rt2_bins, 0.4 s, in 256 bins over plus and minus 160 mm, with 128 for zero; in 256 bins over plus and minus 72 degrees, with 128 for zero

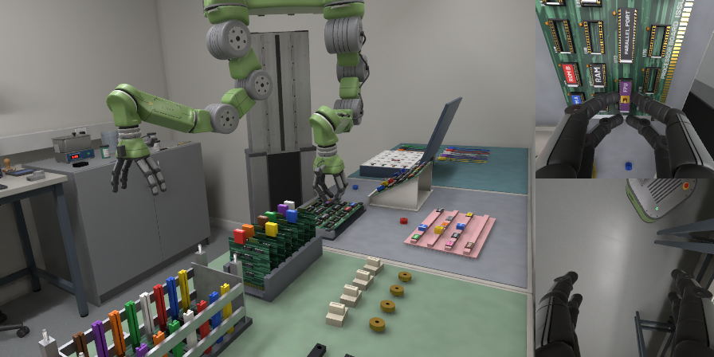R 228 -519 140, 0 0 -100, 57 82 0, 126, tips 18 -74 147, 18 74 147, -18 74 147, -18 -74 147. L 259 71 45, -11 11 -99, -72 -69 0, 12, tips 18 14 147, 18 -14 147, -18 -9 146, -18 10 145. Base. Camera 1348 -353 425, -95 19 -26, 21 98 -6

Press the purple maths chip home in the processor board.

0 128 128 128 128 128 128 0 128 128 128 128 128 128 128 128 128 128 128 128 128 128 125 128 128 128 227 128 131 129 128 124 129 128 127 128 128 128 128 128 128 128
